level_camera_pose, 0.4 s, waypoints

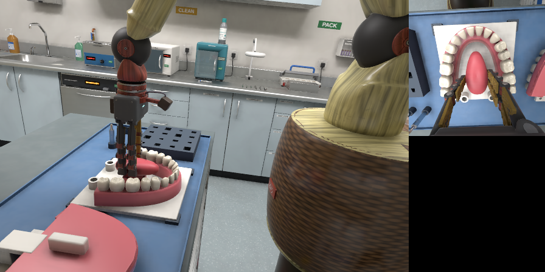R -152 327 581, 0 100 0, -11 0 -99, 55. Base. Camera 404, 4 38 92, 100 -10 0
R462582395500600500489500401055 B500500500

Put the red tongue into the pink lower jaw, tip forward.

R462583395500600500489500401046
